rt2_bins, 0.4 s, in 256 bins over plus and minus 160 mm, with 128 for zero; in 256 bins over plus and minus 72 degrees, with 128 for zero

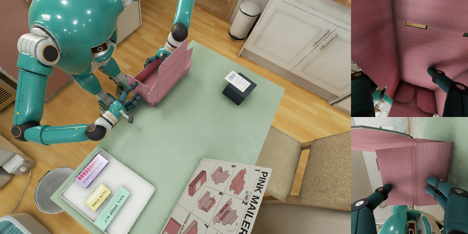R 451 -129 88, 4 100 1, 0 1 -100, 73, tips 0 -46 146, 12 44 147, -12 43 147. L 434 39 30, -21 -48 -85, 97 -1 -24, 79, tips 0 47 145, 12 -48 146, -12 -50 146. Base. Camera 764 -424 717, -15 41 -90, 84 53 10

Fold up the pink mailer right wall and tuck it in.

0 128 138 128 99 130 128 109 128 128 128 128 128 128 128 129 128 128 128 128 128 128 128 92 128 128 128 128 128 128 128 128 128 128 128 128
